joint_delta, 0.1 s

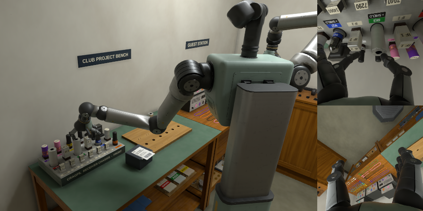R joints -9 138 24 121 -69 44 54, 416 -340 499, 0 0 -100, 0 100 0, 126, tips 0 -75 145, 23 74 147, 0 74 147, -23 74 147. L joints 26 12 79 93 6 -89 -149, 352 747 167, 43 27 -86, -50 87 3, 50, tips 0 35 146, 23 -102 129, 0 -32 146, -23 -101 131. Torso joints 870. Base. Camera -843 501 845, 91 -14 -38, -14 -99 4

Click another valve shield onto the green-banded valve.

R504498497501498500497500 L509516502502500464507493t500493500i500500500m500500500r500498498 B500500500
